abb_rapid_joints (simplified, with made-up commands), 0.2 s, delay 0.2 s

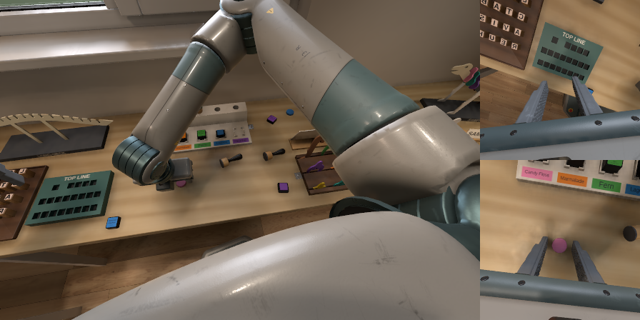R joints 98 -2 -111 124 -108 81 -39, 420 66 21, 29 -6 -95, -21 -98 0, 50. L joints 131 72 -122 126 -76 89 -112, 444 401 185, 0 -1 -100, 30 -95 1, 50. Torso joints 598. Base. Camera 119 -22 548, 49 -19 -85, -35 -94 0
T_ROB_R: MoveAbsJ [97.7,-2.2,-111.2,123.7,-107.9,81.1,-39.2], v10, fine, tool0;
T_ROB_R: g_MoveTo 49.7;
T_ROB_L: MoveAbsJ [131.0,72.2,-122.0,126.0,-76.3,88.8,-112.2], v10, fine, tool0;
T_ROB_L: g_MoveTo 49.7;
Set_torso [597.7];
Set_base [0.0,0.0,0.0];

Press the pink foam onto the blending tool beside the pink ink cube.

T_ROB_R: MoveAbsJ [97.2,-2.3,-111.6,123.5,-108.4,81.0,-39.1], v10, fine, tool0;
